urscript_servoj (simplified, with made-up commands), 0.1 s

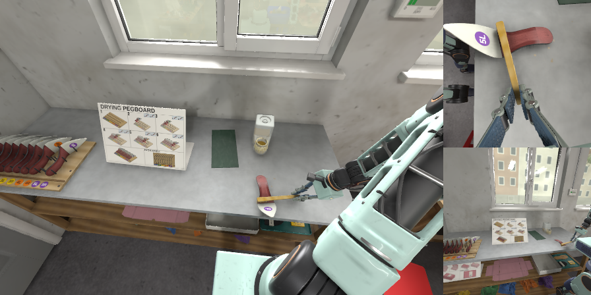R joints 43 46 5 120 42 29 -1, 385 -143 41, 14 38 -92, 96 17 21, 13. Torso joints 408. Base. Head 6 49. Camera -2 143 762, 66 7 -75, 10 -99 0
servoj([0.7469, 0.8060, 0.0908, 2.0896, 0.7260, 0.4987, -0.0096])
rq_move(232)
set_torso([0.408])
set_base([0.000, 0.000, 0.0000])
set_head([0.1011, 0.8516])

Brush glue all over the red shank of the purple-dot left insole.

servoj([0.7572, 0.8171, 0.0667, 2.0458, 0.7039, 0.5279, -0.0111])
rq_move(238)
set_head([0.0982, 0.8502])
